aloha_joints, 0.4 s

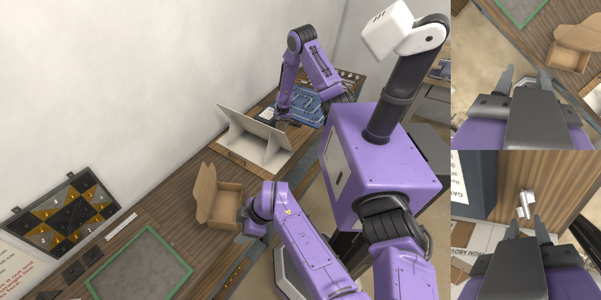R joints 149 37 -52 121 30 -18 20, 223 -527 83, 1 5 -100, -98 20 0, 34. L joints 138 63 56 139 -69 -87 98, 424 194 312, 43 -1 -90, -2 -100 0, 50. Torso joints 820. Base. Camera 386 493 976, 12 -69 -72, -99 -8 -9
[2.409, 1.101, 0.972, 2.429, -1.202, -1.510, 1.711, 0.53, 2.601, 0.654, -0.905, 2.119, 0.532, -0.313, 0.347, 0.37, 0.820, 0.000, 0.000, 0.000]

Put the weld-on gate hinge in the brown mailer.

[2.409, 1.103, 0.972, 2.429, -1.203, -1.510, 1.710, 0.53, 2.483, 0.833, -0.825, 1.988, 0.487, -0.231, 0.287, 0.37, 0.820, 0.000, 0.000, 0.000]
